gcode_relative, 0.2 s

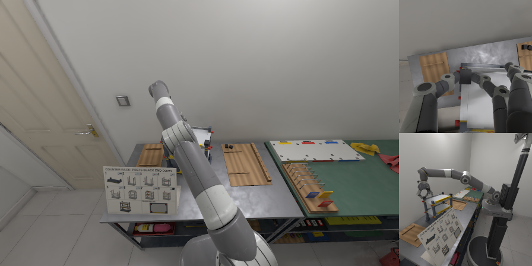R 850 156 354, 29 -13 -95, -40 -92 1, 22, tips 0 -24 175, 30 95 176, 0 21 177, -30 94 176. Base. Camera 23 138 906, 75 -17 -64, -22 -97 0

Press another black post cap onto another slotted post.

G91 G1 X0.0 Y0.0 Z0.0 A0.0 B0.0 C0.0 S26.5
M100 (thumb) 0.0 -11.0 2.2
M100 (middle) 0.0 16.4 4.4
